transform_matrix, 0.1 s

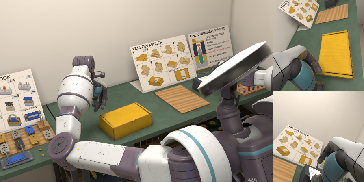R 774 -492 1039, 67 2 -74, 74 -15 66, 23, tips 21 27 153, 22 88 154, 9 54 93. L 838 198 1033, -17 21 -96, -61 74 28, 30, tips 22 -33 153, 30 -83 155, 6 -83 154. Base. Camera -561 690 1849, 80 -40 -45, -47 -88 -5
right matrix: 0.097 0.737 0.669 0.774 0.989 -0.145 0.016 -0.492 0.109 0.660 -0.743 1.039; gripper: 0.023; thumb: 0.021 0.027 0.153; index: 0.022 0.088 0.154; middle: 0.009 0.054 0.093
left matrix: -0.772 -0.612 -0.175 0.838 -0.636 0.741 0.215 0.198 -0.002 0.277 -0.961 1.033; gripper: 0.030; thumb: 0.022 -0.033 0.153; index: 0.030 -0.083 0.155; middle: 0.006 -0.083 0.154
base: 0.000 0.000 0.000

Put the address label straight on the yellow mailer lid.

right matrix: 0.123 0.733 0.669 0.773 0.985 -0.170 0.005 -0.526 0.117 0.659 -0.743 1.032; thumb: 0.022 0.027 0.154; middle: 0.008 0.055 0.093
left thumb: 0.021 -0.033 0.153; index: 0.030 -0.084 0.154
